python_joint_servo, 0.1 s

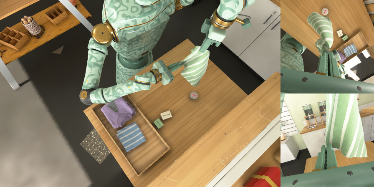R joints 80 47 -58 124 -73 36 -42, 460 2 294, 4 99 -10, 100 -4 0, 2. L joints 159 10 -109 61 -79 124 50, 511 39 461, 3 -17 -98, 66 -74 15, 2. Torso joints 178. Base. Camera 712 -375 1011, -30 18 -94, 53 85 -1
right.servo_j([1.391, 0.816, -1.008, 2.168, -1.272, 0.622, -0.736])
right.gripper.move(0.002)
left.servo_j([2.770, 0.176, -1.895, 1.071, -1.388, 2.162, 0.872])
left.gripper.move(0.002)
torso.move(0.178)
base.move(0.000, 0.000, 0.000)

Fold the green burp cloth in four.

right.gripper.move(0.000)
left.gripper.move(0.001)
